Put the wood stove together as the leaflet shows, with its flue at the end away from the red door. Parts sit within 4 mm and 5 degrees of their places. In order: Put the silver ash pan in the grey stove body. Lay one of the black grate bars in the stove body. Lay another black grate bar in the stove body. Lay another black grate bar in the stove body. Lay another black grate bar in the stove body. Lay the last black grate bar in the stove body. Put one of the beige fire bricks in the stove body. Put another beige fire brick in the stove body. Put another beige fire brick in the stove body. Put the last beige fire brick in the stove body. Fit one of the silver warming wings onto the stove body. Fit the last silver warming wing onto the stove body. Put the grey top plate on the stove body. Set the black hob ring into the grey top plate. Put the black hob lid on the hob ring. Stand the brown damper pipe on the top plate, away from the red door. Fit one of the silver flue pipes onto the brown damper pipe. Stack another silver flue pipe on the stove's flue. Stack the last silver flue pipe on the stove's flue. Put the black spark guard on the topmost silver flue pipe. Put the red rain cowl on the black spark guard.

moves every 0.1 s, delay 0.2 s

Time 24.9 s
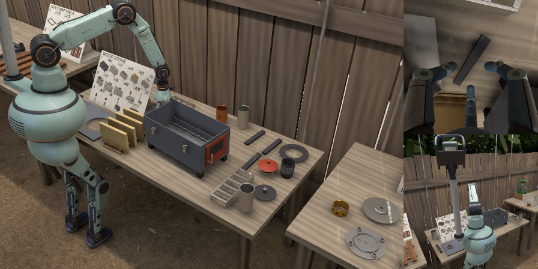C535 R447790717500600500549500413058t500463647i532519647m468518647e409648706

R500521498t500506500i495498500m505497500
R500518500t500506500i495498500m505497500
R500514500t500506500i495498500m505497500
R500508500t500506500i496497500m505497500
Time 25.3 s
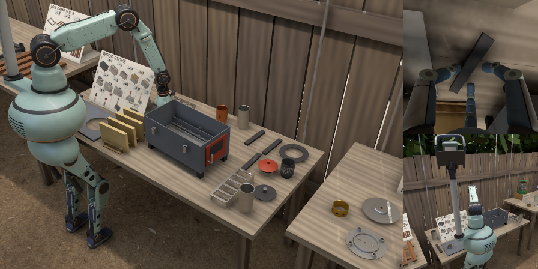C535 R446798715500600500548500412043t500471647i527516647m475514647e411655706

R500503500t500501500i496497500m505497500
Rt500500499i496497500m503499500
Ri495497500m501500499
Ri495497500
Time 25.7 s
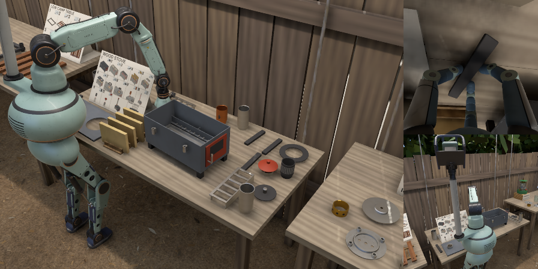C535 R446800716500600500548500412035t500474647i522513647m478512647e412658706

Ri495497500
Ri495497500
Ri495496500
Ri495496499
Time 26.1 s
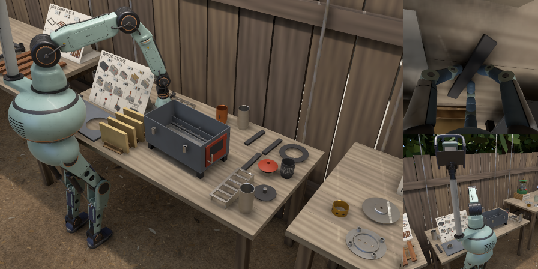C535 R447801716501600500548500412032t500473647i518511647m479512646e412658706

Ri495496499
Rt500505498i494495497m505497498
Rt500515494i483489490m516490492
Rt500523490i474484482m525485485
Rt500524489i476483482m522485486
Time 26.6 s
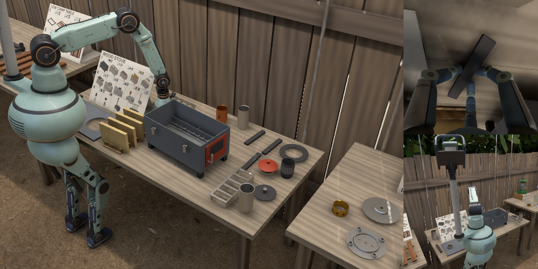C535 R447801716501600500548500412028t500474646i515510647m482511645e412658706

Rt500525487i485483487m513486490
Rt500524489i489482489m510486492
R499499499i490481489
R499489499i490480489m509485492
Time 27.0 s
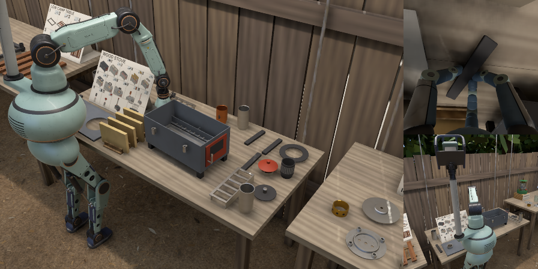C535 R447801716500600500548500412015t500475646i504509642m492509641e412658706

R500476500
R501459499500499500500t500525488i491480489m508485492
R500446497500498500500
R501438494500497500500t500526487i493480489m507485492
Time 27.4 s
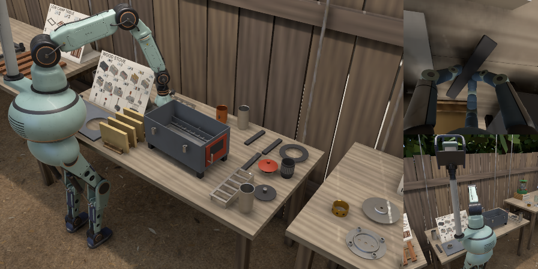C535 R446794716500600500548500412015t500474646i504508643m492508642e411654706

R501435491500496500500
R502436484500496500500i494479490
R504440475500496501500m506484493
R505450463500496501500i495478491m505484493
